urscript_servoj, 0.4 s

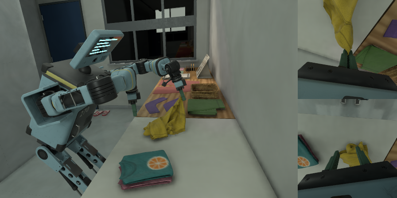R joints 137 17 -93 112 -79 87 77, 408 -12 154, 6 -1 -100, -29 96 -3, 51. L joints 134 26 -97 72 -91 80 57, 676 168 176, 31 -1 -95, -16 99 -6, 4. Torso joints 355. Base. Camera 724 -956 556, -22 92 -31, 97 21 -7
servoj([2.3859, 0.2916, -1.6200, 1.9520, -1.3738, 1.5146, 1.3520]) # right
rq_move(137) # right
servoj([2.3396, 0.4502, -1.6950, 1.2633, -1.5881, 1.3904, 0.9880]) # left
rq_move(246) # left
set_torso([0.355])
set_base([0.000, 0.000, 0.0000])

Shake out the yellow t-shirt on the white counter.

servoj([2.3539, 0.1283, -1.6580, 1.8200, -1.4638, 1.4771, 1.4252]) # right
rq_move(153) # right
servoj([2.3399, 0.4508, -1.6947, 1.2645, -1.5883, 1.3902, 0.9898]) # left
rq_move(253) # left
set_base([0.000, 0.000, 0.0002])
